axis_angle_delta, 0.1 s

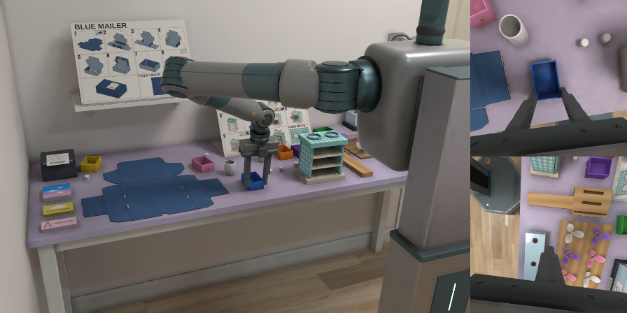R 569 -325 218, 0 0 -100, 100 -2 0, 0. L 494 260 31, 11 0 -99, -1 -100 0, 56. Base. Camera -877 820 762, 87 -30 -39, -33 -95 1

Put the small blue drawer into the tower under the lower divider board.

left position: 0.0 0.0 0.6; rotation: -0.13 -0.99 -0.07 0.1; gripper: 5.4
base: 0.0 0.0 0.0
